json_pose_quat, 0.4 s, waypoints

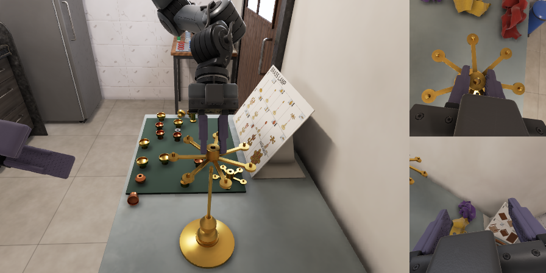R 398 -169 430, 89 42 -17, 38 -48 79, 94. L 463 94 306, 37 -53 -77, -82 -57 0, 26. Base. Camera 651 -263 597, -42 72 -55, 85 52 3
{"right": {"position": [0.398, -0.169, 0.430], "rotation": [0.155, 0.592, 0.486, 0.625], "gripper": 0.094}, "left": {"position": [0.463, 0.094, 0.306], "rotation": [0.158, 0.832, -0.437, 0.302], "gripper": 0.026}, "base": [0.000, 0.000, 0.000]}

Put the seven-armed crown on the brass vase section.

{"right": {"position": [0.398, -0.170, 0.430], "rotation": [0.155, 0.591, 0.485, 0.626]}, "left": {"position": [0.462, 0.094, 0.179], "rotation": [0.158, 0.832, -0.436, 0.303], "gripper": 0.017}}
